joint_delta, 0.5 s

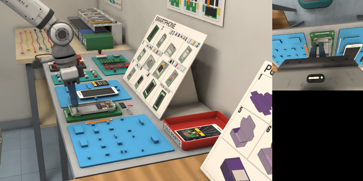R joints -2 0 133 -1 40 2, 418 9 60, 12 -1 -99, -1 100 -1, 8. Torso joints 340. Base. Camera 309 -1012 492, 27 89 -37, 96 -30 0

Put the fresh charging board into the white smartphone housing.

R467521510501469532498 B500500500
